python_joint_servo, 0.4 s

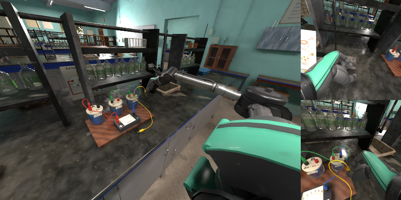R joints 95 90 -86 102 70 -47 67, 550 -462 203, 37 34 -86, 78 -62 9, 1, tips 16 36 124, 16 58 126, 7 44 64, -10 43 57, -22 41 52. L joints -6 51 35 128 79 -74 48, 430 304 222, 18 -68 -71, -97 -26 1, 16, tips 15 -25 124, 15 -69 125, 6 -43 74, -10 -40 66, -21 -39 59. Torso joints 288. Base. Head -43 27. Camera 103 -62 488, 61 -61 -50, -68 -73 5
right.servo_j([1.656, 1.570, -1.504, 1.777, 1.228, -0.821, 1.166])
right.gripper.move(0.001)
right.move_thumb(0.016, 0.036, 0.124)
right.move_index(0.016, 0.058, 0.126)
right.move_middle(0.007, 0.044, 0.064)
right.move_ring(-0.010, 0.043, 0.057)
right.move_little(-0.022, 0.041, 0.052)
left.servo_j([-0.103, 0.897, 0.616, 2.235, 1.387, -1.283, 0.836])
left.gripper.move(0.016)
left.move_thumb(0.015, -0.025, 0.124)
left.move_index(0.015, -0.069, 0.125)
left.move_middle(0.006, -0.043, 0.074)
left.move_ring(-0.010, -0.040, 0.066)
left.move_little(-0.021, -0.039, 0.059)
torso.move(0.288)
base.move(0.000, 0.000, 0.000)
head.move(-0.749, 0.470)

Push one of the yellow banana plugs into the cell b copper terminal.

right.servo_j([1.682, 1.373, -1.574, 1.748, 1.069, -0.771, 1.562])
right.gripper.move(0.000)
right.move_thumb(0.016, 0.043, 0.122)
right.move_index(0.017, 0.050, 0.123)
right.move_little(-0.021, 0.041, 0.052)
left.move_index(0.015, -0.068, 0.125)
left.move_middle(0.006, -0.044, 0.074)
head.move(-0.747, 0.470)
